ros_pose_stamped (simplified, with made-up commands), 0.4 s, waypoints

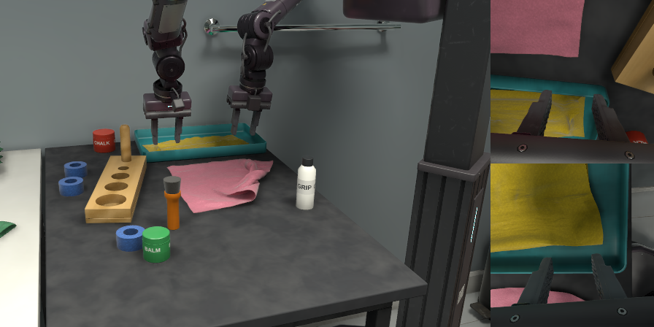R 454 -21 68, 20 -2 -98, -57 -81 -9, 44. L 553 179 74, 22 -16 -96, 59 81 0, 46. Base. Camera -348 1125 487, 53 -77 -35, -82 -58 2
right_pose: {position: {x: 0.4541, y: -0.0206, z: 0.0681}, orientation: {x: -0.947, y: 0.304, z: -0.098, w: 0.019}}
right_gripper: {position: 0.0436}
left_pose: {position: {x: 0.5531, y: 0.1792, z: 0.0739}, orientation: {x: 0.307, y: 0.942, z: -0.043, w: 0.130}}
left_gripper: {position: 0.0459}
base: {forward: 0.0000, left: 0.0000, turn_left: 0.000}

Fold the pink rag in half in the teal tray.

right_pose: {position: {x: 0.4377, y: 0.0396, z: 0.0649}, orientation: {x: -0.950, y: 0.309, z: -0.039, w: 0.010}}
right_gripper: {position: 0.0458}
left_pose: {position: {x: 0.4153, y: 0.2437, z: 0.0686}, orientation: {x: 0.312, y: 0.948, z: -0.019, w: 0.053}}
base: {forward: 0.0000, left: -0.0001, turn_left: 0.000}
